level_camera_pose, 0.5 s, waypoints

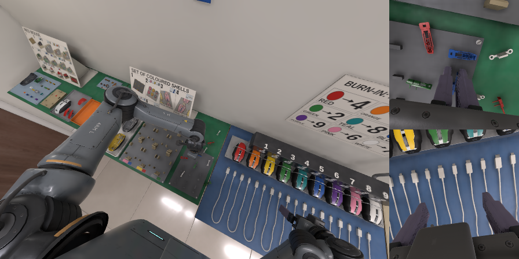R 423 647 -107, 14 94 31, 91 0 -42, 94. L 2 767 185, 0 100 -1, 44 0 90, 12. Base. Head 25 66. Camera 794, 0 91 41, 100 0 0
R606662223514594531591500458094 L501692296500600499544500590012 B500500500 E500500

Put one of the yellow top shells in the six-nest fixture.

L499688293 E499500
